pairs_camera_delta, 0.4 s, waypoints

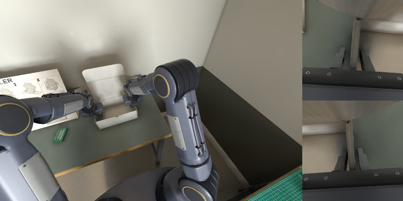R -117 28 776, -12 40 91, 93 -27 24, 23. L -329 89 720, -13 40 91, 93 -26 24, 33. Base. Camera 615, 0 -68 -73

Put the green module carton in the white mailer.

R: rotation rx=+0.5 ry=+0.3 rz=+0.0 grip=+11 | L: rotation rx=-0.3 ry=-0.1 rz=-0.4 grip=+1 | base forward=+0 left=+0 turn_left=+0.0
